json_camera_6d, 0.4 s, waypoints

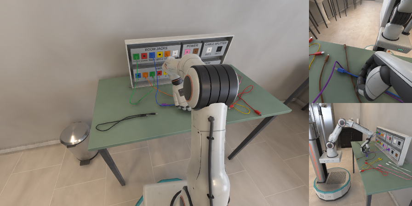R 238 16 813, 43 42 80, 13 85 -51, 0, tips 24 59 155, 26 76 157, 9 62 97, -14 57 87, -30 57 79. Base. Camera 583, 0 -72 -70
{"arm": {"position": [0.238, 0.016, 0.813], "rotation": [0.894, -0.325, -0.308, 0.133, 0.850, -0.510], "gripper": 0.000, "thumb": [0.024, 0.059, 0.155], "index": [0.026, 0.076, 0.157], "middle": [0.009, 0.062, 0.097], "ring": [-0.014, 0.057, 0.087], "little": [-0.030, 0.057, 0.079]}, "base": [0.000, 0.000, 0.000]}

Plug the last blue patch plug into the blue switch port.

{"arm": {"position": [0.228, 0.007, 0.800], "rotation": [0.891, -0.339, -0.302, 0.128, 0.826, -0.549], "gripper": 0.000, "thumb": [0.030, 0.090, 0.134], "index": [0.033, 0.046, 0.135], "middle": [0.010, 0.062, 0.091], "ring": [-0.015, 0.058, 0.081], "little": [-0.030, 0.058, 0.075]}, "base": [0.000, 0.000, 0.000]}
